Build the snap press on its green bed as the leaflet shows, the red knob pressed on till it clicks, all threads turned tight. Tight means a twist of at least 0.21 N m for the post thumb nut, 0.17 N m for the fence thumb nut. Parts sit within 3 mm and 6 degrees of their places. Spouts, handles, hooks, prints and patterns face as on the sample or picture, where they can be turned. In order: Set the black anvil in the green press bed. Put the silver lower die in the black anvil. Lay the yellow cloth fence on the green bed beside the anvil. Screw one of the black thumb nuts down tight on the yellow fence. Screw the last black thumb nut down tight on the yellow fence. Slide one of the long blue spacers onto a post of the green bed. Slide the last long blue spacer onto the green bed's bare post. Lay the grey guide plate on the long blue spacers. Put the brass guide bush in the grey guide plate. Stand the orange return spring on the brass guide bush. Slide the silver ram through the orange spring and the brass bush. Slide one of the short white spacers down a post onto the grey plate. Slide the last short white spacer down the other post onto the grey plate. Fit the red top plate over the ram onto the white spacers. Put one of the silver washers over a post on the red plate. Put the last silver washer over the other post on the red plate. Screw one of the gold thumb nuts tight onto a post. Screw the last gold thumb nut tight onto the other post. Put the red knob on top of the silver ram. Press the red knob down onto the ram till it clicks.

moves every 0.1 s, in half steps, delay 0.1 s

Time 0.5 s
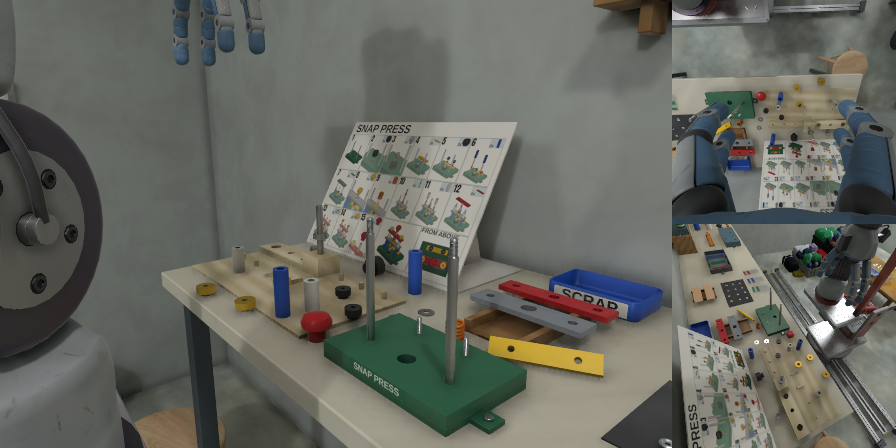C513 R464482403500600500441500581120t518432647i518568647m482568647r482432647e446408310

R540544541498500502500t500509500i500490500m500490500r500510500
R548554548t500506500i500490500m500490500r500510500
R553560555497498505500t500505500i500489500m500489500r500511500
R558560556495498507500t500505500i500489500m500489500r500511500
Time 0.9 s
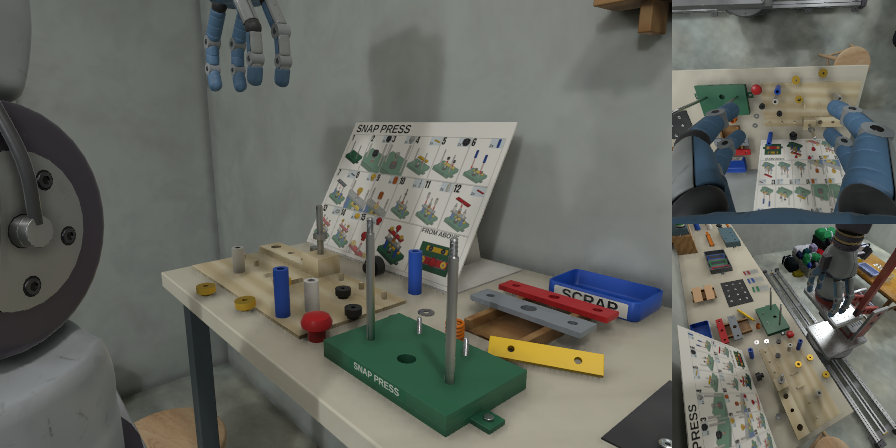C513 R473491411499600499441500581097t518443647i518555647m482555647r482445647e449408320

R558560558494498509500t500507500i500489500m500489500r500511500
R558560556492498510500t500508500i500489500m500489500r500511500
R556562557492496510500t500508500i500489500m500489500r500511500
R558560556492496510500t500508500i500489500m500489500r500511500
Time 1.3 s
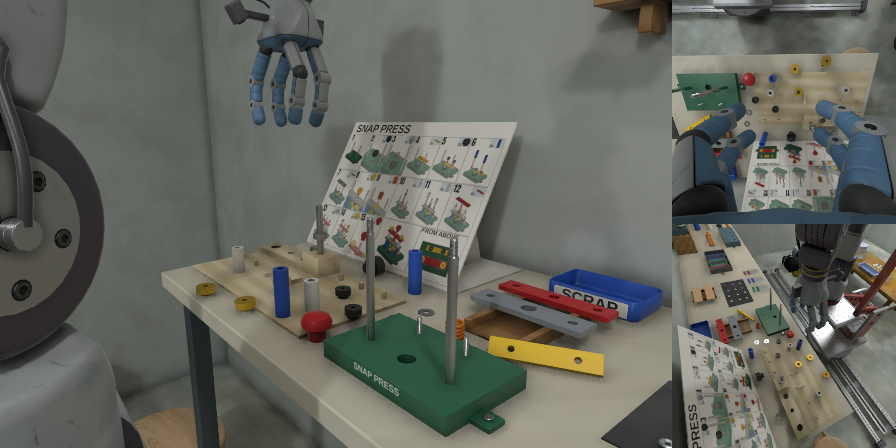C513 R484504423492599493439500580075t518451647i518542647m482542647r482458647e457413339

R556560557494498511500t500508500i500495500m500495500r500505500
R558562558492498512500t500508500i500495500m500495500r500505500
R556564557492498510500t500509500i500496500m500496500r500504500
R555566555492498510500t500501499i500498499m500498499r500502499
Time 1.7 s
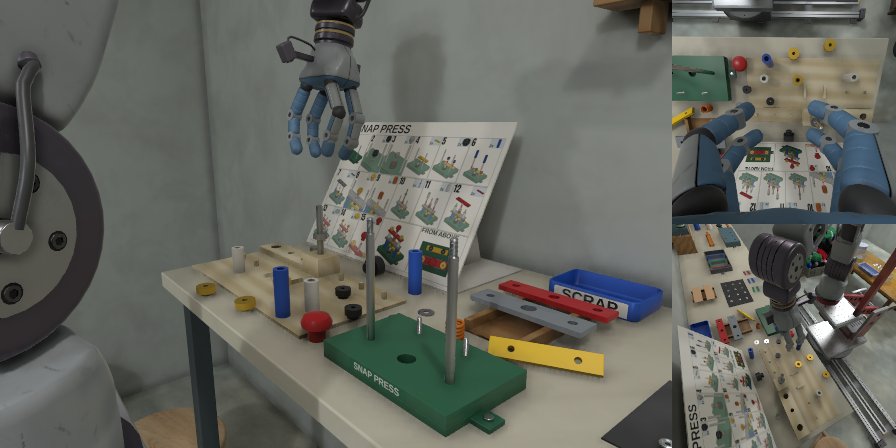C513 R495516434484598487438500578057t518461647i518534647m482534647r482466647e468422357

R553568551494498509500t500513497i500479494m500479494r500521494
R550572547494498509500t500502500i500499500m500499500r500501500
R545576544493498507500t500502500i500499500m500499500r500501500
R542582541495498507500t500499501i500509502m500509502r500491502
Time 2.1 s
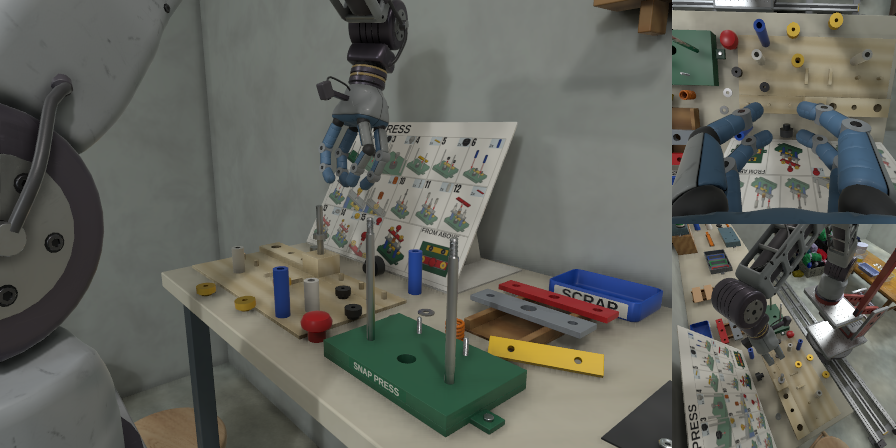C513 R505530444478596482437500577039t518469646i518524645m482524645r482476645e479436373

R535584534497498505500
R528584527
R520576521
R515566513
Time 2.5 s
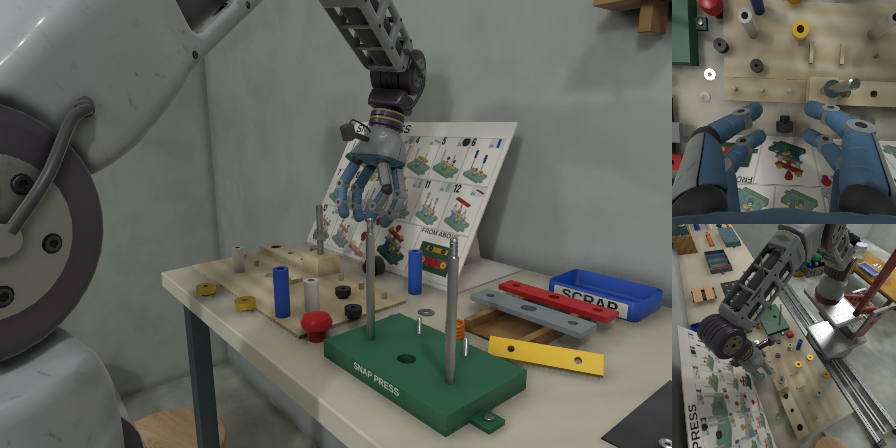C513 R512547450475595479436500577046t518469646i518531646m482531646r482469646e486451384

R510546508
R505530503
R502516502
hold
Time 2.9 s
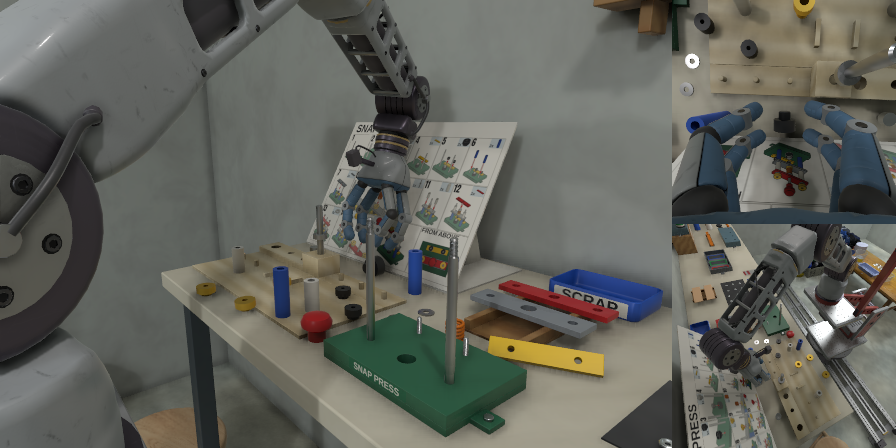C513 R514555451475595479436500577046t518469646i518531646m482531646r482469646e489457388

hold
hold
hold
R498508498
R497518496500502500500
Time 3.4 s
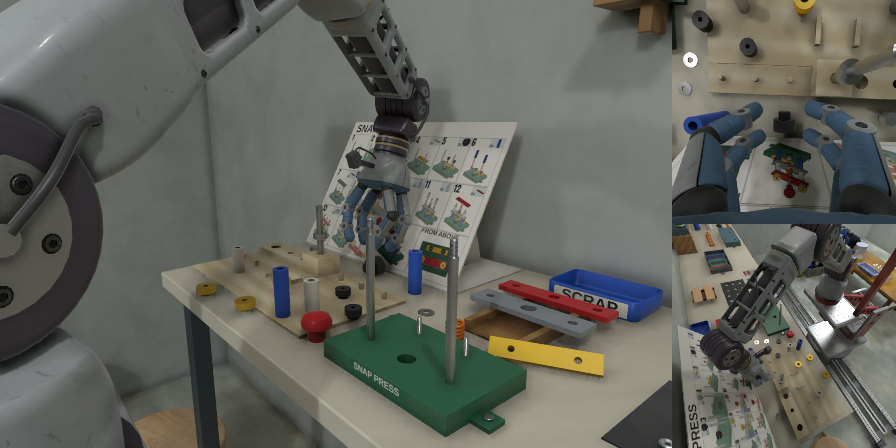C513 R514556452475595480436500577046t518469646i518531646m482531646r482469646e489458388

R495530497500504500500
R497536496500504500500
R498538498
R500532498
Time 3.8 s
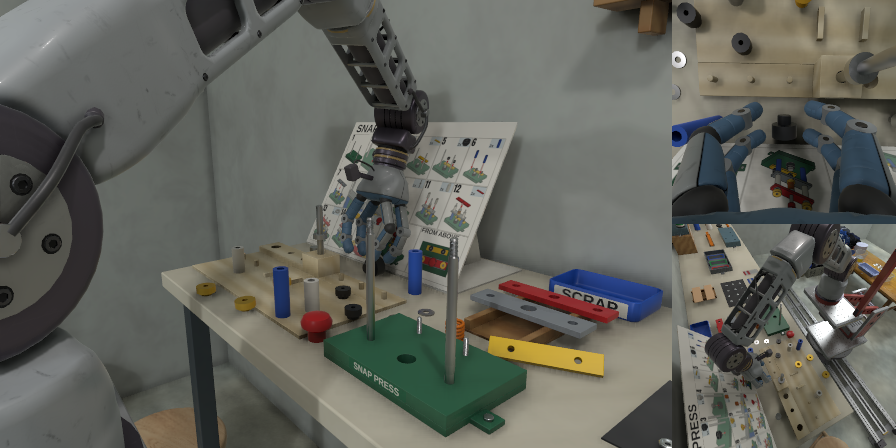C513 R513562451475595480438500578046t518469646i518531646m482531646r482469646e489459389

R500522500500502500500
R500514500
R500508500
hold
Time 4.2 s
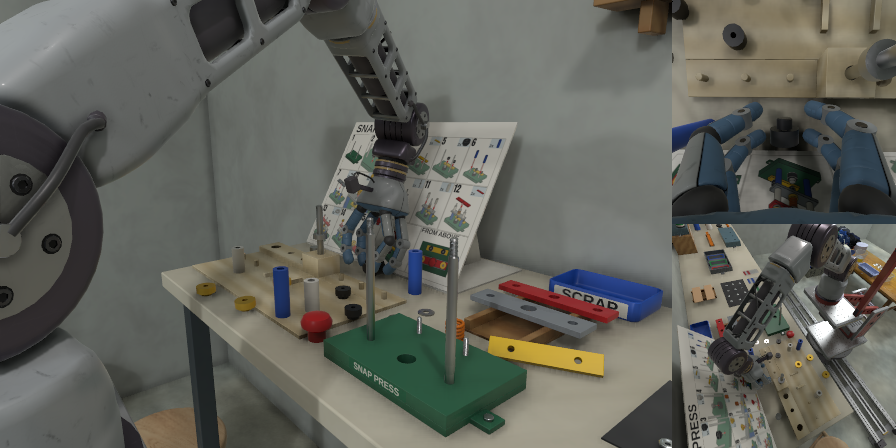C513 R513566451475595480438500579046t518469646i518531646m482531646r482469646e490461390

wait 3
Rt500503500i500497500m500497500r500503500
Rt500507500i500494500m500494500r500506500
Rt500509500i500490500m500490500r500510500
Rt500510500i500489500m500489500r500511500
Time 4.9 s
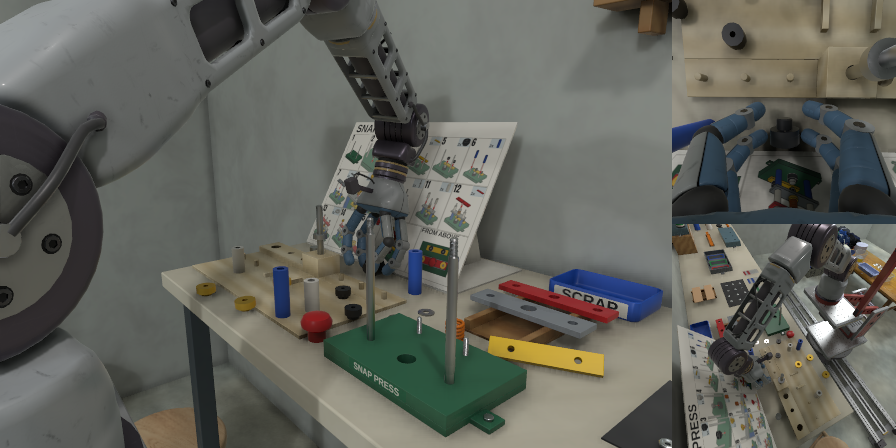C513 R513566451475595480438500579037t518474646i518527646m482527646r482473646e490461390

Rt500502500i500498500m500498500r500502500
Rt500504498i500493497m500491497r500509497
Rt500509496i500486494m500482493r500518493
Rt500514494i500480491m500476490r500524490
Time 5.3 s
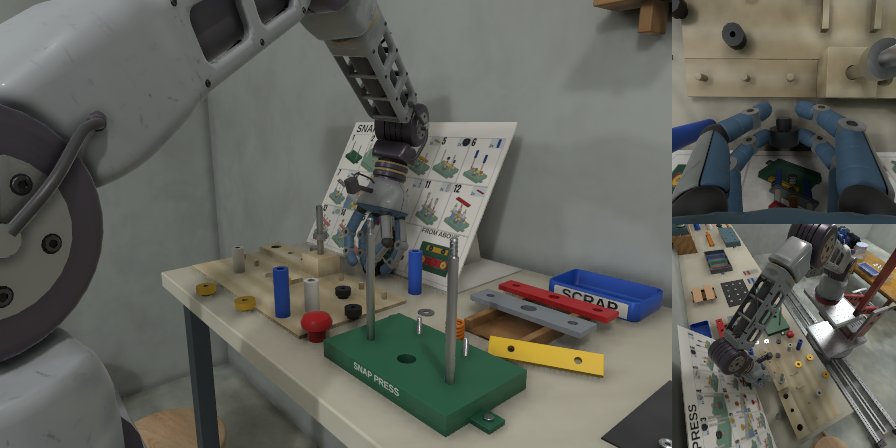C513 R513566451475595480438500579022t518481645i518518645m482523646r482477646e490461390

Rt500510496i500485494m500477491
Ri500493497
Rt500501500i500498500r500522492
Rt500495502i500507503m500486495r500513496
Rt500489504i500516506m500497499r500502500
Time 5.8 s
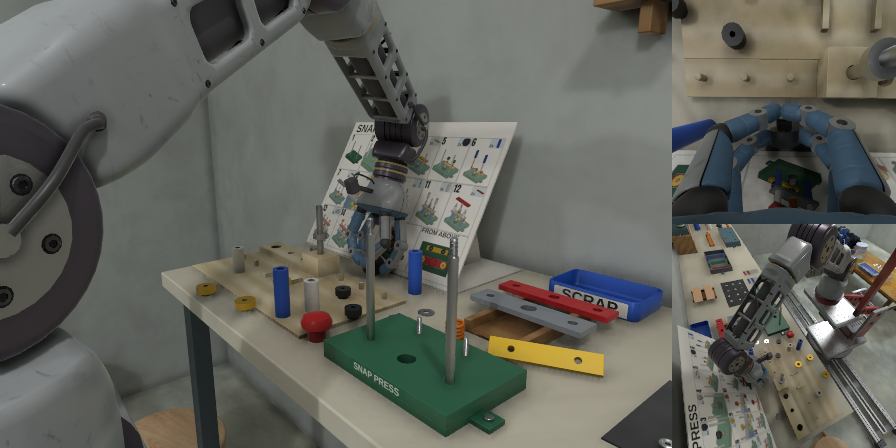C513 R513567451475595480438500579000t518491641i518504639m482522646r482478645e490461390

Rt500491503i500512505m500494498r500505499
Rt500502500i500498500m500484495r500515495
Rt500511496i500485494m500477491r500523491
Rm500477491
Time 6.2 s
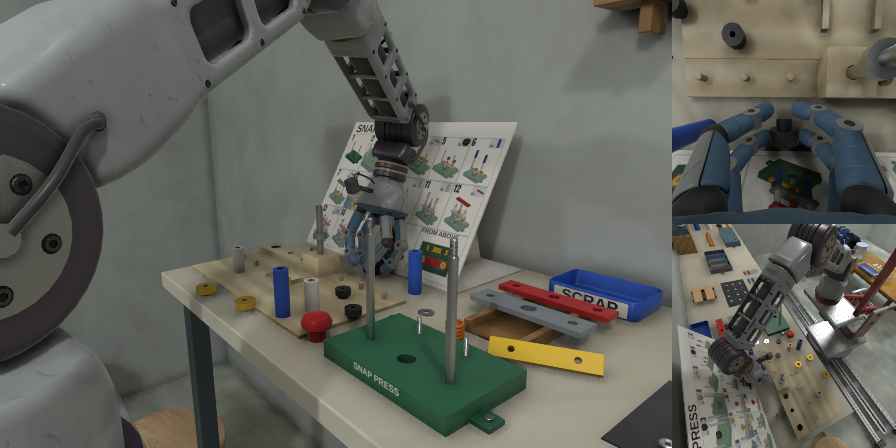C513 R513566451475595480438500579016t518483645i518515644m482523646r482477646e490461390

Ri500492496
Rt500501499i500498499
Rt500495502i500506503m500486496r500513496
Rt500488504i500516505m500497499r500502499
Rt500491503i500512504m500494498r500505498
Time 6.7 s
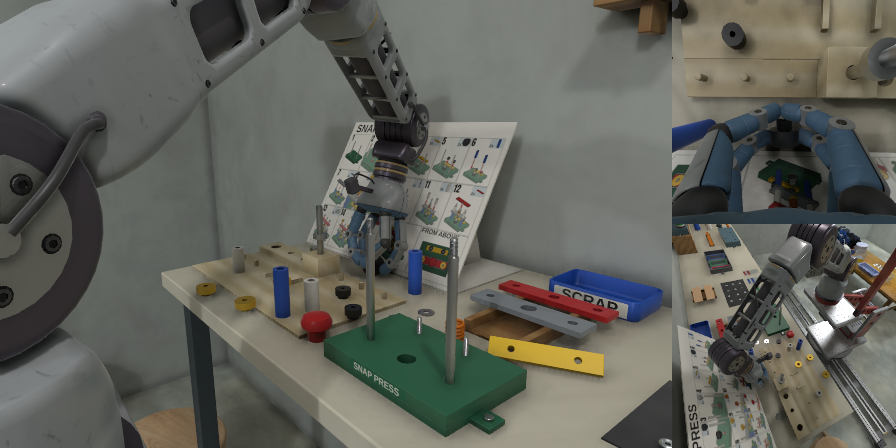C513 R513566451475595480438500579000t518490642i518505640m482522646r482478646e490461390

Rt500502499i500499499m500484495r500515495
Rt500512496i500485494m500477491r500523492
Rt500511496i500486494
Rt500505498r500522492
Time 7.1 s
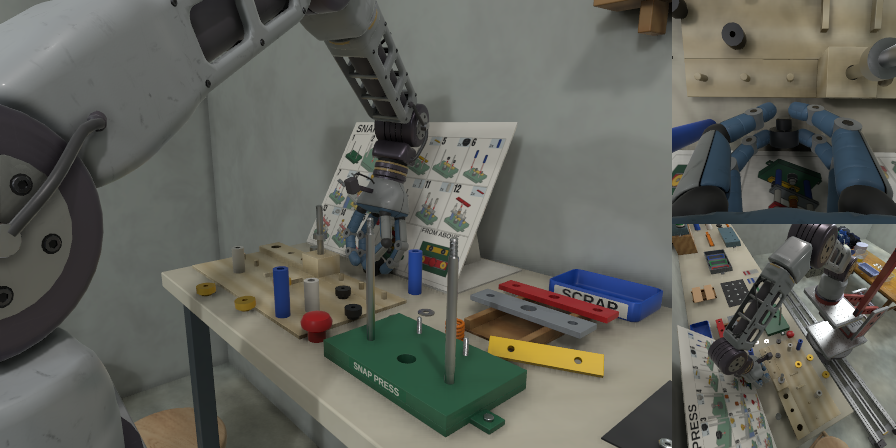C513 R513566451475595480438500579006t518487643i518510642m482522646r482478645e490461390

Ri500498499
Rt500495502i500506503m500486496r500513496
Rt500488504i500516506m500497499r500502500
Rt500491503i500512505m500494499r500505499
Rt500502499i500499499m500484495r500515495
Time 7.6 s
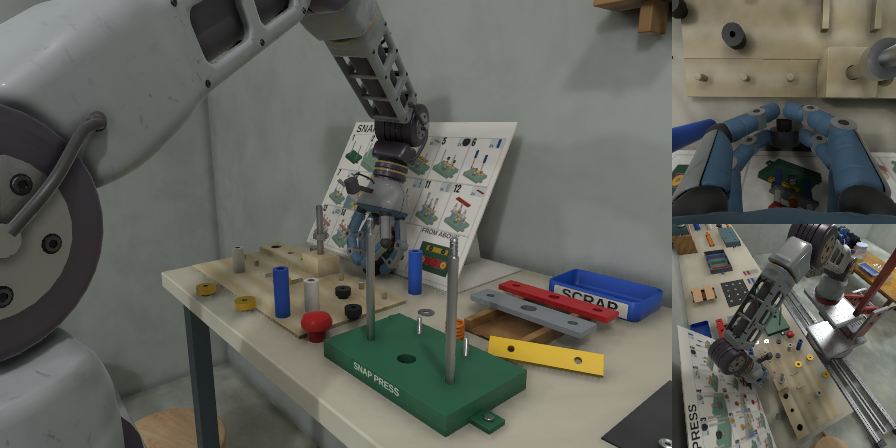C513 R513566451475595480438500579008t518486644i518510642m482523646r482478646e490461390

Rt500511495i500485493m500477491r500523491
hold
Rt500505498i500492497
Ri500498500
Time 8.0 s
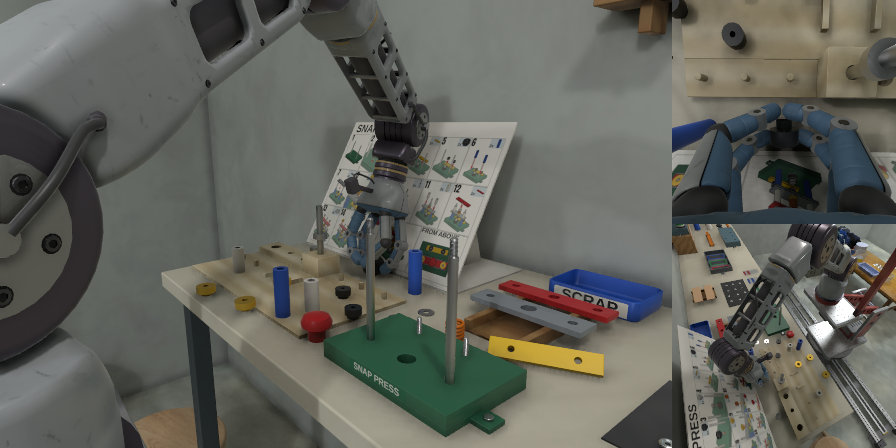C513 R513566451475595480438500579000t518491641i518505639m482522646r482478645e490461390

Rt500495502i500507503m500487495r500513496
Rt500489504i500516505m500497499r500503499
Rt500491504i500512505m500494499r500505499
Rt500502500i500498500m500484495r500515496
Rt500511496i500485494m500477491r500523492
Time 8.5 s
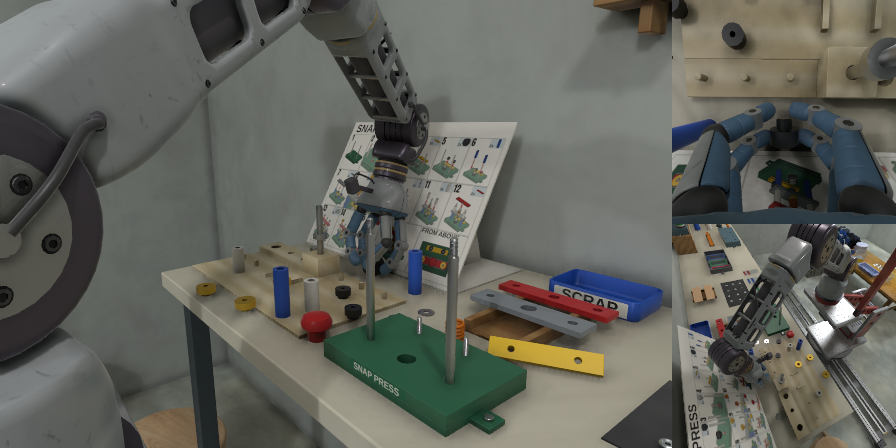C513 R513566451475595480438500579017t518482645i518516644m482523646r482477646e490461390

Rm500477491
Ri500492496
Rt500501499i500498499
Rt500495502i500506503m500486496r500513496
Rt500488504i500516506m500497499r500502499
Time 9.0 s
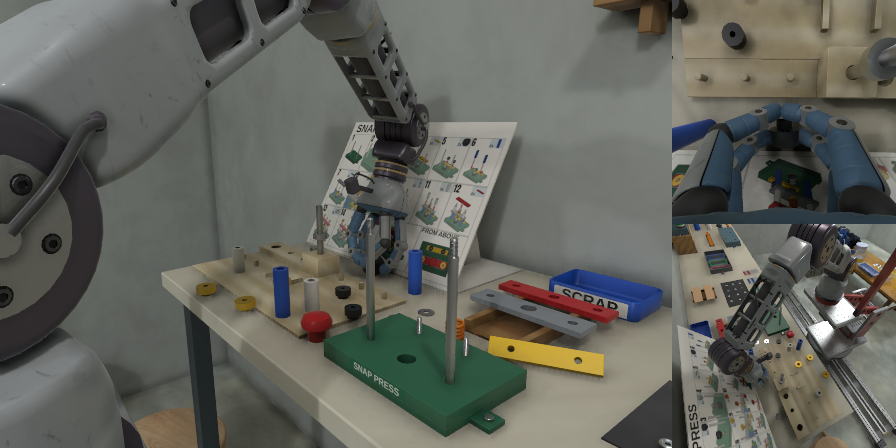C513 R513566451475595480438500579000t518491642i518504640m482522646r482478646e490461390

Rt500491503i500512504m500494498r500505498
Rt500502499i500499499m500484494r500515495
Rt500511495i500485493m500477491r500523491
Ri500486494
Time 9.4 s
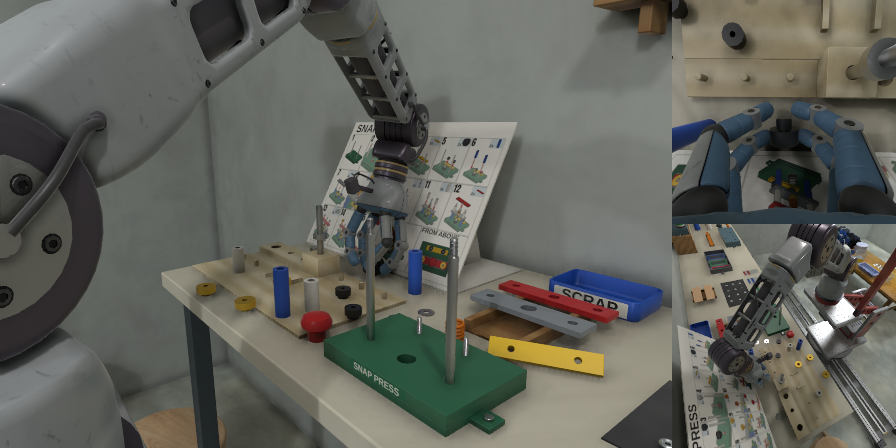C513 R513566451475595480438500579016t518483644i518515644m482523646r482477646e490461390

Rt500505498i500492497
Ri500498500
Rt500495503i500507503m500487496r500513496
Rt500489505i500516506m500497500r500502500
Rt500491503i500512504m500494499r500505499
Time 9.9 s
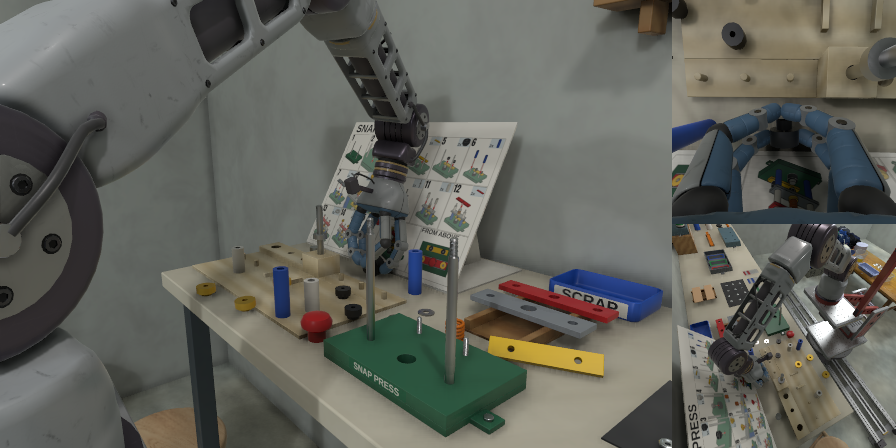C513 R513566451475595480438500579000t518490642i518505640m482522646r482478645e490461390

Rt500502499i500498499m500484495r500515495
Rt500511495i500485493m500477490r500523491
Rm500477491
Rt500505498i500492497
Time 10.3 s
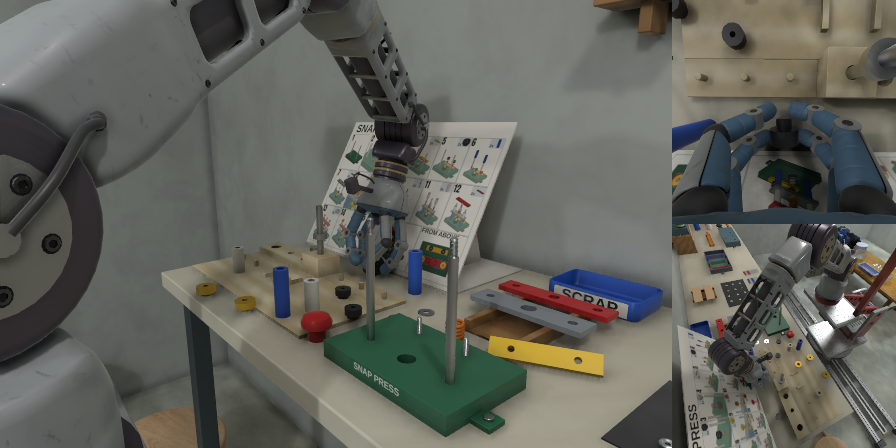C513 R513566451475595480438500579006t518487643i518509642m482522646r482478646e490461390

R500490500i500498500
R500474500t500495502i500508503m500488496r500512496
R498448498t500488504i500517506m500499500r500502500
R493426493t500492503i500511504m500494498r500507498
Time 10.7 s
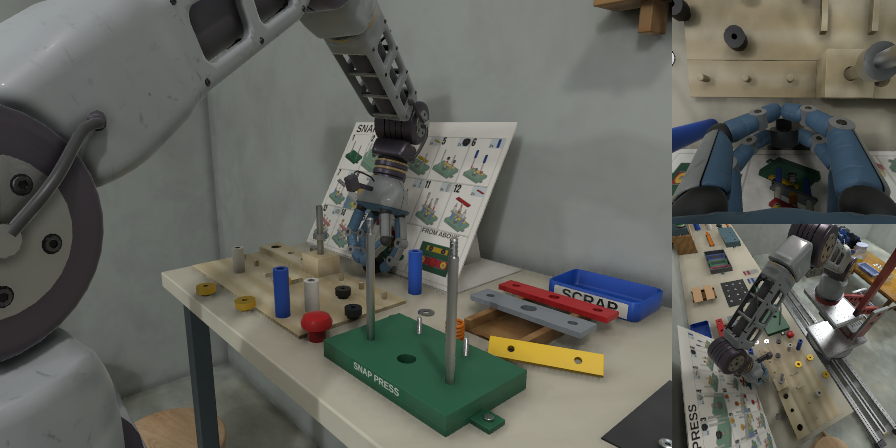C513 R513565451475595480438500579000t518490642i518505640m482522646r482478646e490460390

R482420481502506498500t500502499i500497499m500484494r500516495
R469430467505514493500t500511496i500485494m500477491r500523491
R451452455510526486500t500510496i500486494
R433474446512540477500i500492497
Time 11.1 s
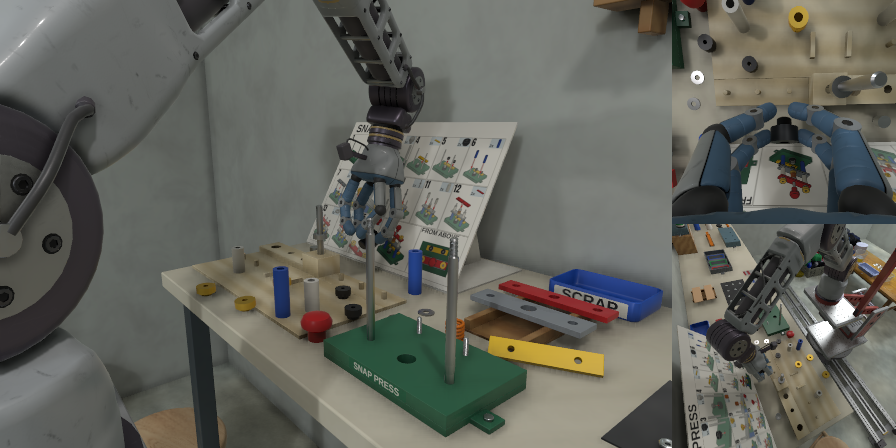C513 R510550448476595483442500581006t518487643i518509642m482522646r482478646e486449383

R415490449513550471500t500501500i500498500
R403494462512554467500t500495502i500507503m500488496r500512496
R394494480510556466500t500488505i500517506m500499500r500501500
R390496491507556464500t500492503i500511504m500494498r500506498
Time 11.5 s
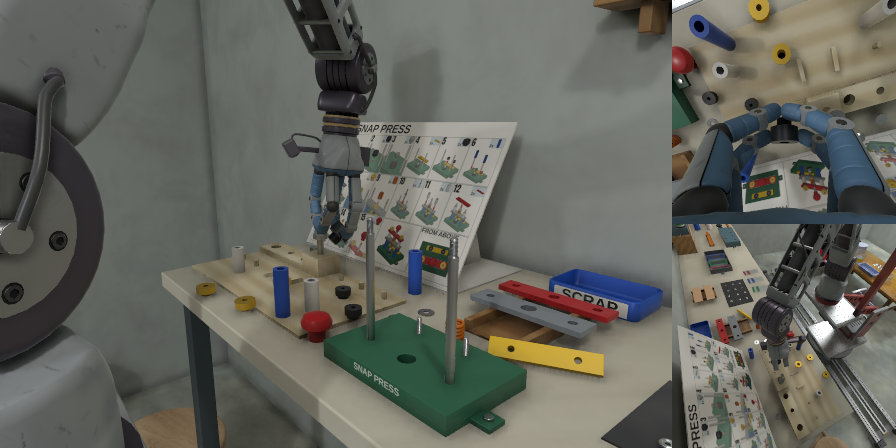C513 R495547438491600497470501595000t518490642i518505641m482522646r482478646e471430369

R392500498503556465500t500503499i500497499m500484495r500516495
R393504502500554467500t500512495i500485493m500477491r500523491
R405520502499544474500
R419542501499532482500t500505498i500493497
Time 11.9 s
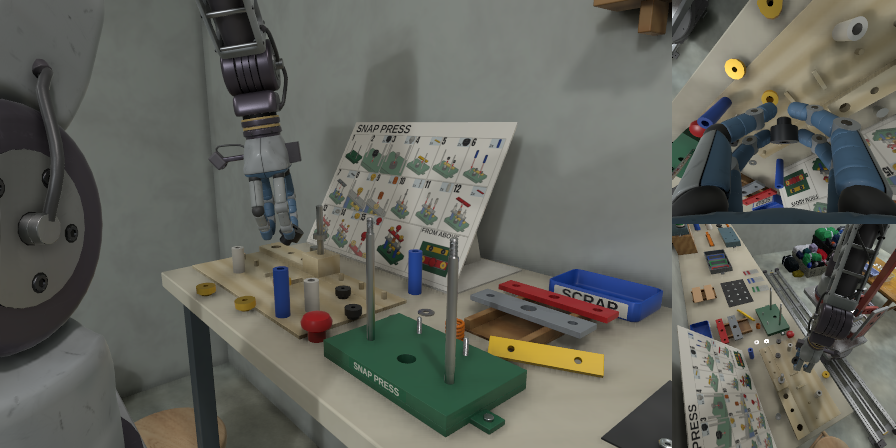C513 R474547437515599499507500600005t518488643i518509642m482522646r482478646e454425366

R445566500498518490500t500501500
R470574502t500494502i500507503m500488496r500512496
R488564500t500488504i500516506m500499500r500501500
R496546501t500492502i500511504m500494498r500506498
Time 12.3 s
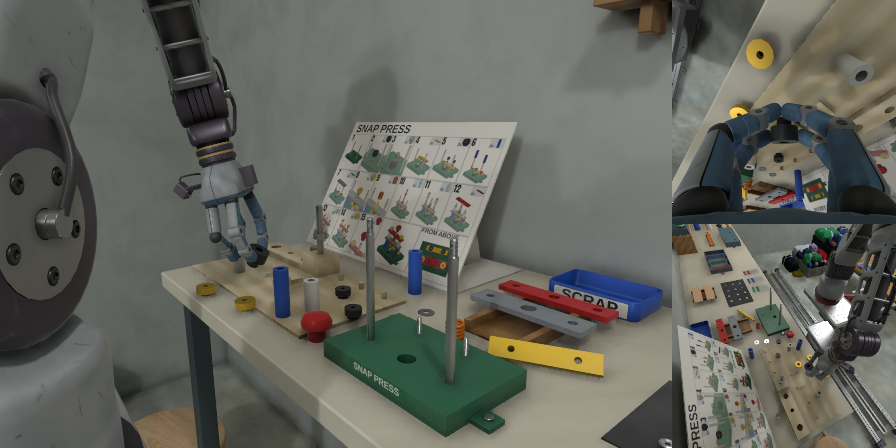C513 R461558438523597495522500598000t518490642i518505640m482522646r482478646e447430374

R498524500t500503499i500497499m500484495r500516495
Rt500511496i500485493m500477491r500523491
hold
Ri500493496
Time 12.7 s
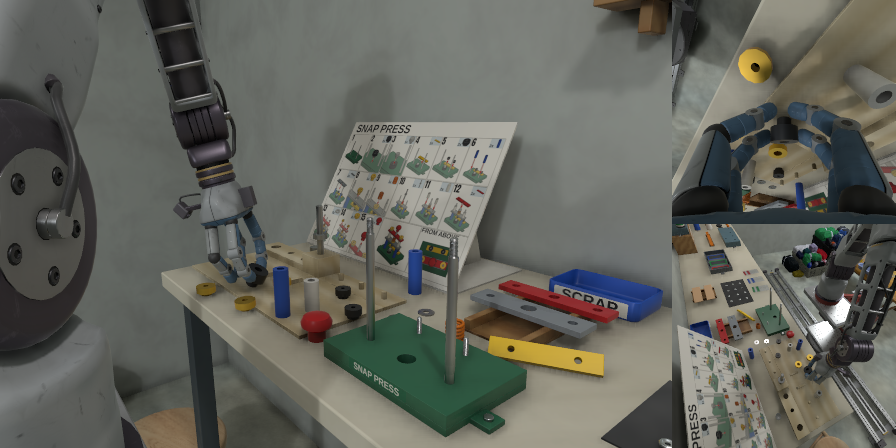C513 R461565438523597495522500598005t518488643i518509642m482522646r482478646e447433377

Ri500498500
Rt500495502i500507504m500488496r500512496
Rt500488504i500517506m500499499r500501499
Rt500492503i500511504m500494498r500506498
Rt500502499i500497498m500484494r500516494
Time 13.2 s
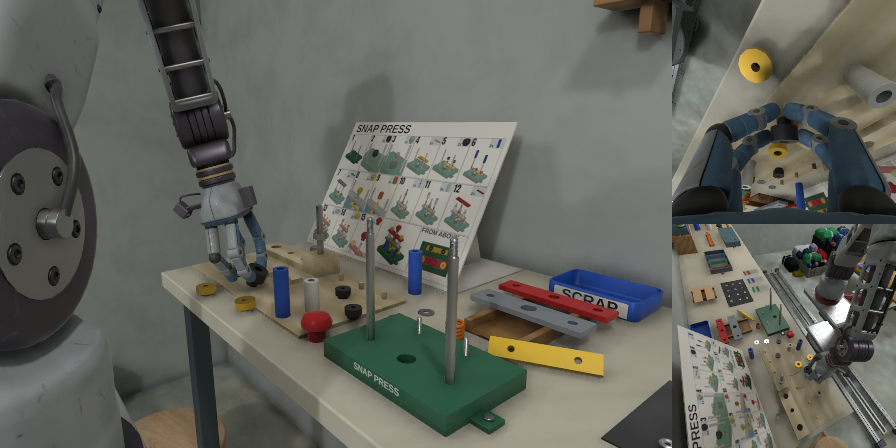C513 R461564438523597495522500598008t518486643i518510643m482523646r482477646e447433377

Rt500511495i500485493m500477491r500523491
Rt500510496i500486494m500478492
Rt500505498i500493497m500478492r500522492
Rt500501500i500499500m500479492r500521492
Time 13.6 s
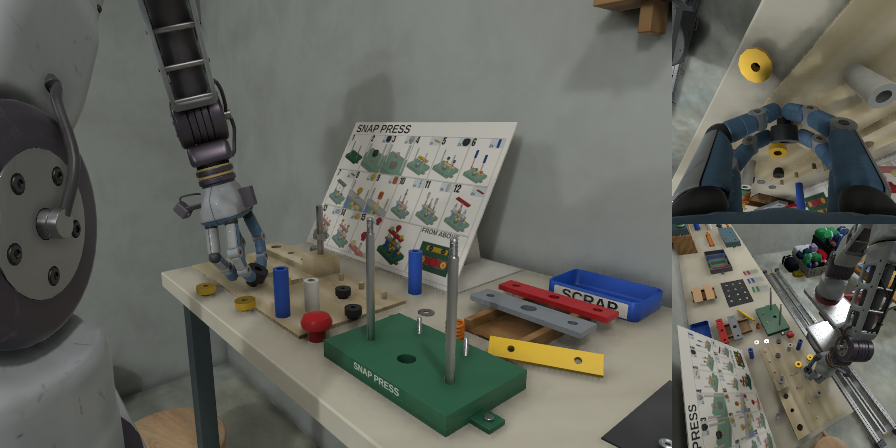C513 R461564438523597495522500598000t518491641i518505639m482522645r482478645e447433377

Rt500494503i500508504m500489497r500511497
Rt500488504i500517506m500499500r500501500
Rt500493503i500510504m500493498r500507498
Rt500504498i500495498m500483494r500517494
Rt500511495i500484493m500477491r500523491
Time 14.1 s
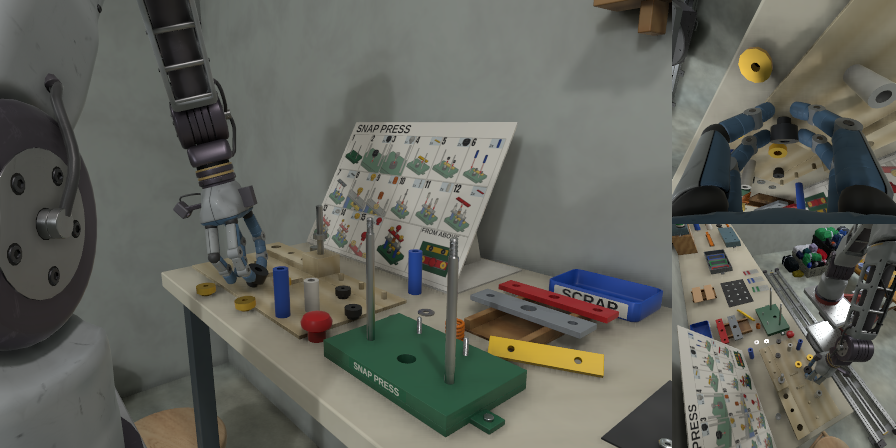C513 R461564438523597495522500598018t518482645i518516644m482523646r482477646e447433377

Rt500509496i500486494
Ri500493497
Rt500501500i500499500m500479492r500521492
Rt500494503i500508504m500489497r500511497
Rt500488505i500517506m500499500r500501500
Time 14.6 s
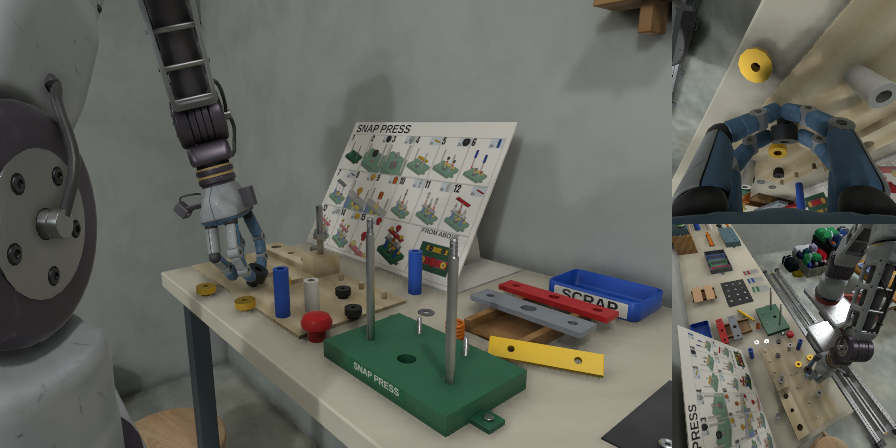C513 R461564438523597495522500598000t518491641i518504640m482522645r482478646e447433377

Rt500493503i500510504m500493498r500507498
Rt500504498i500496498m500483494r500517494
Rt500512495i500485493m500477491r500523491
Rt500509496
